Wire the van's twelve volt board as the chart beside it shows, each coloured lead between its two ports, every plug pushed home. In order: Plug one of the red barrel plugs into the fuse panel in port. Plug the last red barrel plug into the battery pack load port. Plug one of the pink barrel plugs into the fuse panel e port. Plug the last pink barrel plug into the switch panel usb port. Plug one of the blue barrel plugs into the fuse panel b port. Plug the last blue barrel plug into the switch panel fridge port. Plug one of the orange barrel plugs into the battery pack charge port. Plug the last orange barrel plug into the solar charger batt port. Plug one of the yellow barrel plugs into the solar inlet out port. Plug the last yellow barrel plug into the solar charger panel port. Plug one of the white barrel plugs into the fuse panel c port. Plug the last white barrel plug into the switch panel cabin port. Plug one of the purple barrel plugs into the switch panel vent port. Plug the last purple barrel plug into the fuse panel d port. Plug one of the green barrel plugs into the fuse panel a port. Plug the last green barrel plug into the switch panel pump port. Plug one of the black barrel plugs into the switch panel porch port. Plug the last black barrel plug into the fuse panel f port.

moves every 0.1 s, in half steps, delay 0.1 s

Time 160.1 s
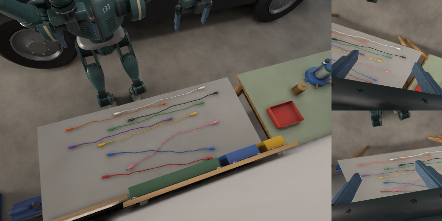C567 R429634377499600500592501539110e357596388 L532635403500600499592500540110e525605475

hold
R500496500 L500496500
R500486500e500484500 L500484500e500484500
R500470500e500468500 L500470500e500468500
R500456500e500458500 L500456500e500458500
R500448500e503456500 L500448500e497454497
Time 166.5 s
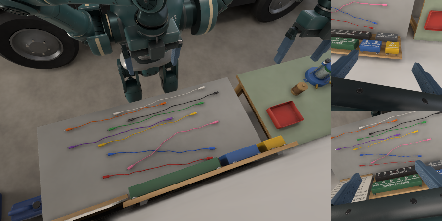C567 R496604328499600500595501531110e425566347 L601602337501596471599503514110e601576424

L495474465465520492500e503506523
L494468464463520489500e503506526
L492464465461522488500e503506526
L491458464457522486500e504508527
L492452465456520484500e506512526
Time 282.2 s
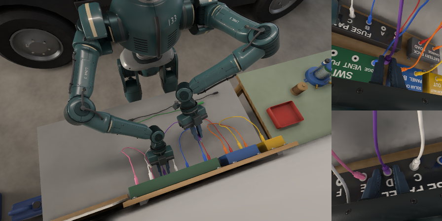C567 R511722268522573435595500531026e436641310 L544685299535571439586502552012e583606358

R480434558
R478424567
R476424572 L500498500
R473428571500502500500 L500494497502504499500
R466440566498508501500 L496488493502510499500
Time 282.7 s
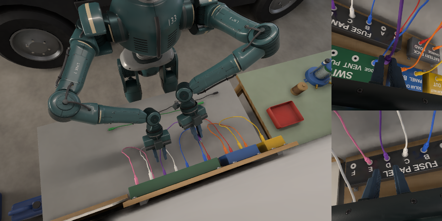C567 R506705283522573435595499531026e427631310 L544685299535571439586502552012e583606359

R453460557498514501500 L489480486500518500500
R445480543497518500500 L481480480500524500500
R442494524497520500500 L479486471502526499500
R450502512499516498500 L482498468502522499500
R471502506500510500500 L493506472500514500500
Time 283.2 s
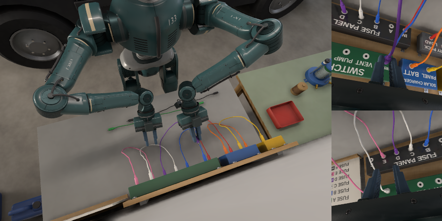C567 R494696295514571431598500520026e420627311 L541681295526571434593501537012e585604360

R486502501 L499510480
R497500500498502501500 L502506490
hold
hold
L490508488499500498500
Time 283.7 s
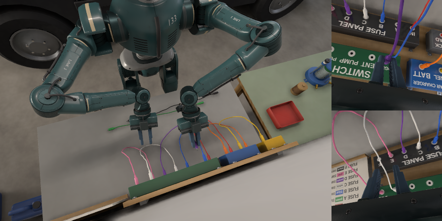C567 R490696296511571430599500515026e418628312 L540682290522571433595500531012e585605360

L482516471
L473522455496500498500
L472522448
L483518451496500498500
L497508461
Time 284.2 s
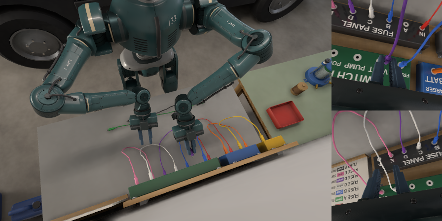C567 R490696296511571430599500515026e418628312 L536686283523569432595500531012e578610354

L504502473
L506498479
L511496473
L516492463497502500500
L515492467
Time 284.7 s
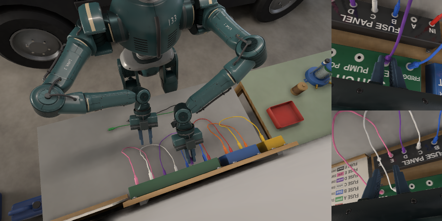C567 R490696296511571430599500515026e418628312 L535688275523569431595499532012e575613352

hold
L506494485
L502498493496498498500
L501498494
L501498494497500500500
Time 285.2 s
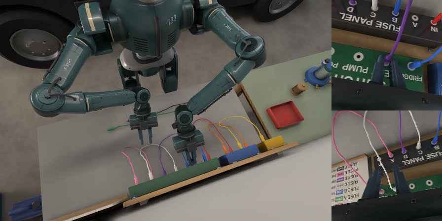C567 R490696296511571430599500515026e418628312 L536688274523569432595500531012e575613352

hold
hold
L500500500500500500500
hold
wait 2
L499500498500500500514
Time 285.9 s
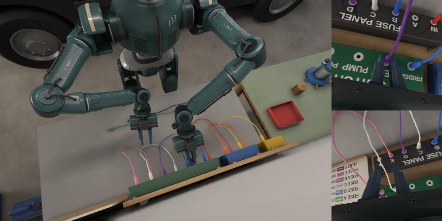C567 R490696296511571430599500515026e418628312 L536688274523569432595499531012e575613352

hold
hold
hold
L499496506
L497484513497500500500
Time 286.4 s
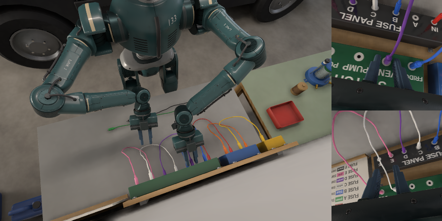C567 R490696296511571430599500515026e418628312 L536688273523569432595499531026e575613352

R497502503500502500500 L496474527497498500500
R488504507500508500500 L495468548500492500500
R476510515500514500500 L501476567502484499500
R462518523500522500500 L510492575500474500500
R452524529500530500500 L519508577500466500500
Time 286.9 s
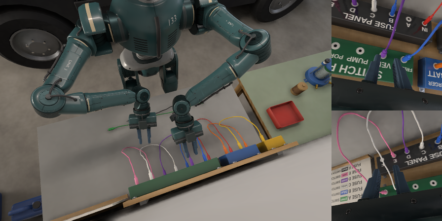C567 R487697298507571430600500510026e418629312 L535682283527569432593500536026e577608355

R449526532500534500500 L526520579502460499500
R450526533500536500500 L528526578502460499500
R450524533500536500500 L528530581502458499500
R451522532500536500500e514518499 L529532577502458499500
R454522532500536500500e523508497 L529534577500458500500
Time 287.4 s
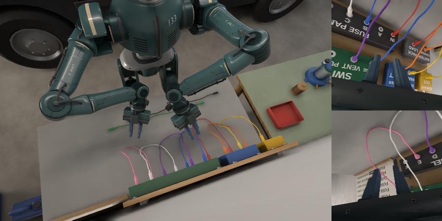C567 R476703305489571430599499483026e420637311 L540686301545569443578500562026e576609354

R457522530500536500500e525502495 L531536576500460500500
R457522530501536502500e520504496 L531540576502460499500
R459520529501536502500e519504498 L530540574502460499500
R459520529500536500500e517504499 L530540574500460500500
R460520527500536500500e512502498 L530540574500460500500
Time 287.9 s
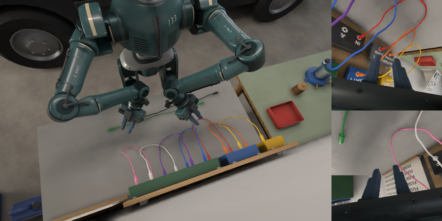C567 R463709314465571439586499450026e425638311 L549696323564569466547499588026e576617352

R462520526500536500500e506508501 L527540574501460502500
R466520525500536500500e497512500 L523538572501460502500
R468520524500536500500e503508500 L520540572500460500500
R471518521501536502500e504500499 L516538570500460500500
R475516520503536500500 L509540570498460501500
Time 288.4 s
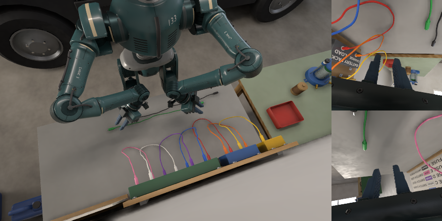C567 R453714321447571453566499425026e426640310 L556707342571570491513499599026e580628352

R479518522502536499500 L503542567498460501500
R481518521500534500500 L499542565500462500500
R483524517500532500500 L500546560500466500500
R482536510500526500500 L505554550498472501500
R480544504501518502500 L511556535498480501500
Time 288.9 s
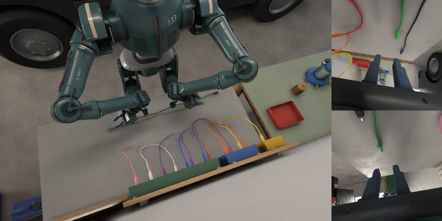C567 R448719326435571472539499408026e424644311 L557718360569570516478500598026e583640354

R482542500 L514550520500490500500
R487534497 L510534510
R494518499 L505518503
hold
hold
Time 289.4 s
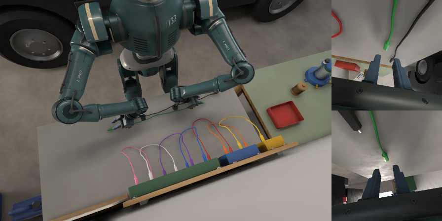C567 R444728326432570478531500405026e423649313 L559729365567570522469500595026e585647357

hold
R493510495 L507510499500498500495
R485524494 L514524501
R478538492 L520538502500498500500
R478542492 L521542503
